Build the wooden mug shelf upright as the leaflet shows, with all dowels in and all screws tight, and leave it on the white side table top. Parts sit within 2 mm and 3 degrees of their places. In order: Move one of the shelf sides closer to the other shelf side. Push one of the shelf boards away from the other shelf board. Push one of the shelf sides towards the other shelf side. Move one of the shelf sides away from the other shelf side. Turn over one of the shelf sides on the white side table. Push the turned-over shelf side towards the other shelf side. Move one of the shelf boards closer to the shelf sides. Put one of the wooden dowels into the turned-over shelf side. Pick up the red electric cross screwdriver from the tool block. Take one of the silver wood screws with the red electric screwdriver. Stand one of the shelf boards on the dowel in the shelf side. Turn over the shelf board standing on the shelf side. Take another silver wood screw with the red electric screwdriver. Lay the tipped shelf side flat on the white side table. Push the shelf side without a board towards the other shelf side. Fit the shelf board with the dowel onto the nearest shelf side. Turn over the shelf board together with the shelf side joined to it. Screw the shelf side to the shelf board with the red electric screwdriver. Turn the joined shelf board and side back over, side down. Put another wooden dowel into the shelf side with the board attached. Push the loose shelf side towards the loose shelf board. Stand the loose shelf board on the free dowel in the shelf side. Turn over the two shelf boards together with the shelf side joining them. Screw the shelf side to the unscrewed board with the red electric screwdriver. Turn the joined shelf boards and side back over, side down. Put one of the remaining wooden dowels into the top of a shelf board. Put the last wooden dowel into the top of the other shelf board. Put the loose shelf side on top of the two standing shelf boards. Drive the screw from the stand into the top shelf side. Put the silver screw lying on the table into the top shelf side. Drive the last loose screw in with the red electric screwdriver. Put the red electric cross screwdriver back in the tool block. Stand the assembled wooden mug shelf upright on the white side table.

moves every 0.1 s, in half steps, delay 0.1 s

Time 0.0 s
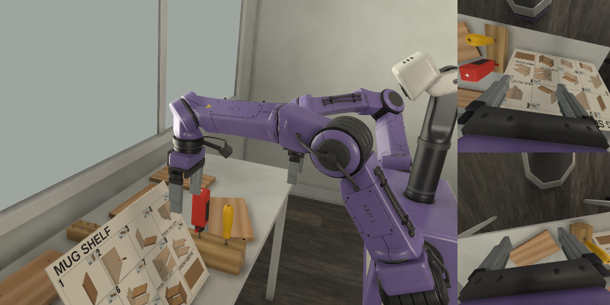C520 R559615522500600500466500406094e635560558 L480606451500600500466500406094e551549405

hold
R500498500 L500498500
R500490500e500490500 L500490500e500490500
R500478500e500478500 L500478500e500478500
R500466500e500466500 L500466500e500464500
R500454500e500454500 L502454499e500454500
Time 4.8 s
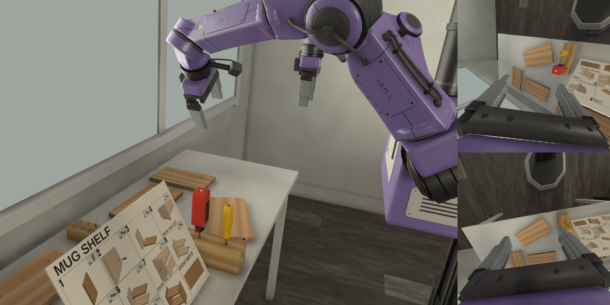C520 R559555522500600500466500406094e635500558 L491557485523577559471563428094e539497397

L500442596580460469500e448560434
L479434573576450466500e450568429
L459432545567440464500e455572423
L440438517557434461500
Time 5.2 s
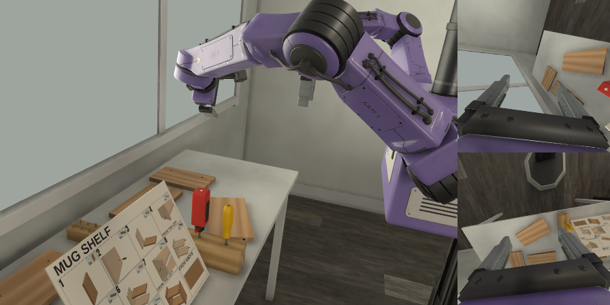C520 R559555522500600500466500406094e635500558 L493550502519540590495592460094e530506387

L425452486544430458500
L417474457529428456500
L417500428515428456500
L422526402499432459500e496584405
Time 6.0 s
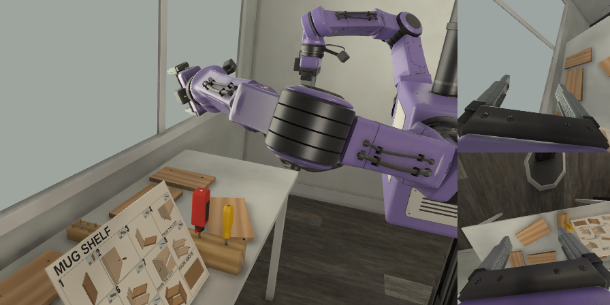C520 R559555522500600500466500406094e635500558 L470547485458523588548588500094e525531359

L486612298438470478500e555562401
L505614286431478478500e564556405
L525612281429486477500e572548411
L543604282428492475500e580534417
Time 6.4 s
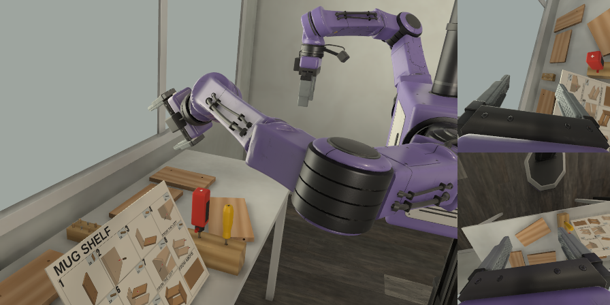C520 R559555522500600500466500406094e635500558 L466564454448553567560579484094e533542342

L562594289431498470500e580526425
L580580300434502467500e583516433
R500498500 L595566315440506465500e583510443
L601552332446508464500
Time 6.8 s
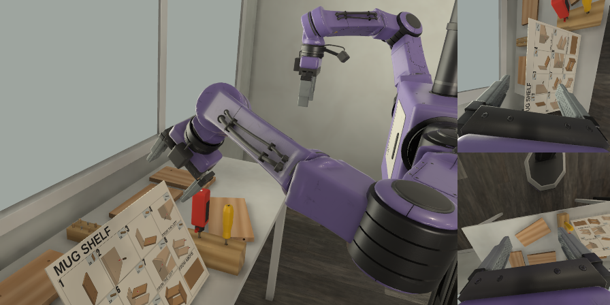C520 R559555522500600500466500406094e635500558 L475580420456580540570559460094e546547329

L606540349452510462500
L606528368460510462500
L602518385467510464500e568490474
L595510404472508467500e561486480
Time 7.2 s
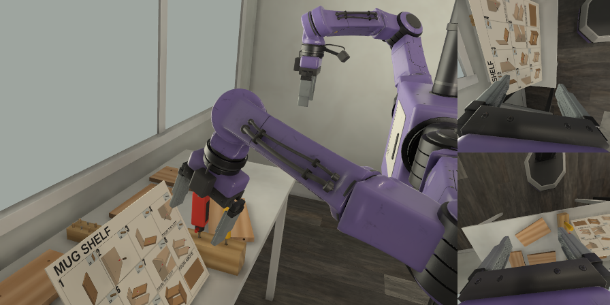C520 R559555522500600500466500406094e635500558 L492587394475595518576531444094e560548322

L586506421477508469500e548482486
L574502437480506473500e542486486
L559498452485504477500
L546498464489502482500
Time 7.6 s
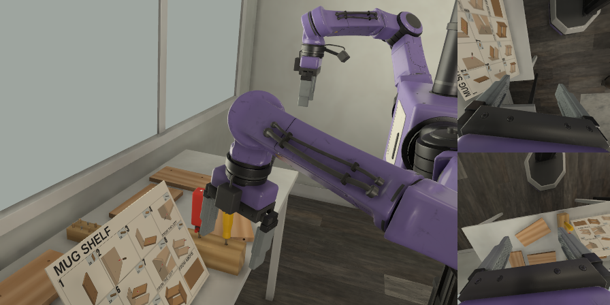C520 R559555522500600500466500406094e635500558 L506589380492600505577510437094e569546318

L529498477492502488500
L517500487
hold
hold
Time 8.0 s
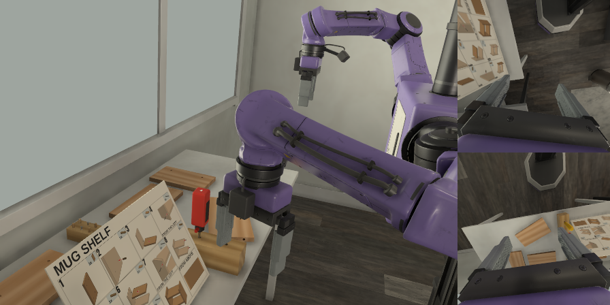C520 R559555522500600500466500406094e635500558 L512588375500600500577500436094e572545318

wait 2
R501500498
R499502490494498500500
R498504478488494501500
R497508461478490502500
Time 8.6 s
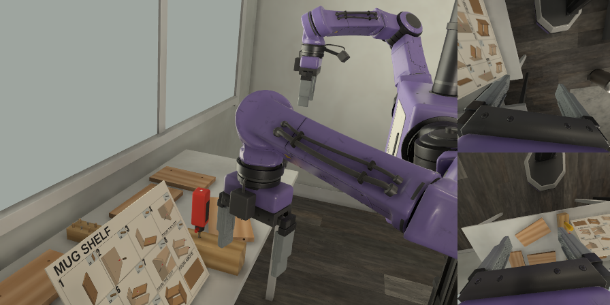C520 R559555521500600500466500406094e635500558 L513588375500600500577500436094e572545318

R494510443468488503500
R493508425457484504500e490520517
R491502409448482507500e489524520
R489492395438480509500e488532524
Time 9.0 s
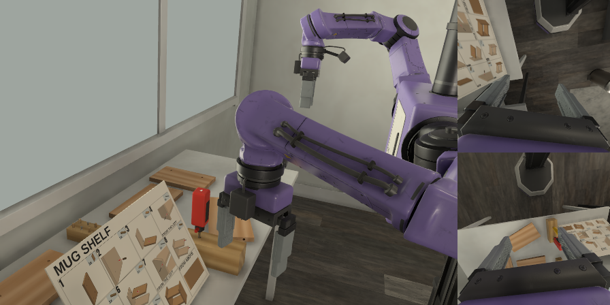C520 R558557514499599484472485405094e633503560 L513588375500600500577500436094e572545318

R484480386429480514500e487540529
R481464383422484518500
R473446385415488524500
R465426393411496530500
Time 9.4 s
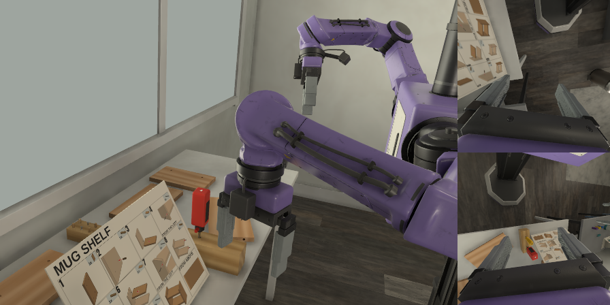C520 R556555496497587451484451414094e631508564 L513588375500600500577500436094e572545318

R454408411408504535500
R441392434407516539500
R428382467408528541500
R413382502412542540500
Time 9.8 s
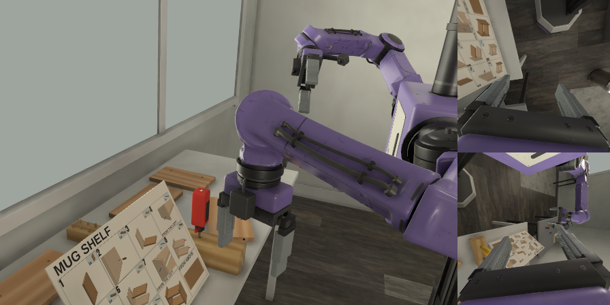C520 R549542480485552416497415448094e630518570 L513588375500600500577500436094e572545318

R399392546419558536500
R387412586429572529500
R384442627442586521500
R388480659455594509500
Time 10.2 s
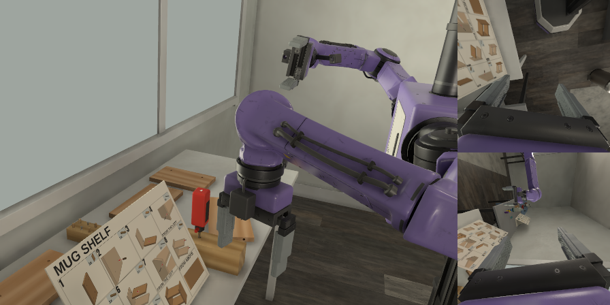C520 R535524483455505411509401490094e632530574 L513588375500600500577500436094e572545318

R400524687469600492500
R419570702481602476500e555562505
R447608707491598461500e560554497
R478646700500590444500e561548495
